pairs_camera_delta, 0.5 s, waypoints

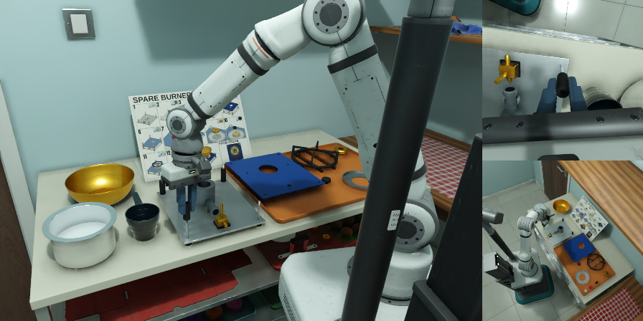R -135 116 870, -6 92 39, -77 20 -60, 16. Base. Camera 585, 3 -91 -42

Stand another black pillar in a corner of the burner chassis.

position x=+0 y=+4 z=+3 rotation rx=+0.1 ry=+0.0 rz=+0.1 grip=-5 | base forward=+0 left=+0 turn_left=+0.1
